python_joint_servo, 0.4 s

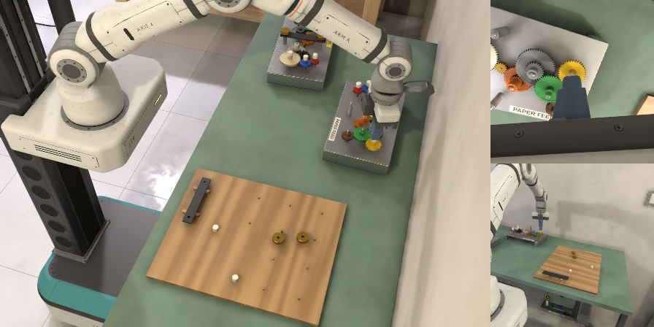R joints -11 53 67 0 59 -10, 729 128 947, 0 1 -100, 35 -94 -1, 0. Torso joints 545. Base. Camera 714 -822 1893, -20 62 -76, 95 31 0
arm.servo_j([-0.187, 0.929, 1.173, 0.008, 1.037, -0.179])
arm.gripper.move(0.000)
torso.move(0.545)
base.move(0.000, 0.000, 0.000)

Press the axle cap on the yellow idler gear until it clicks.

arm.servo_j([-0.187, 0.970, 1.156, 0.008, 1.017, -0.178])
torso.move(0.544)
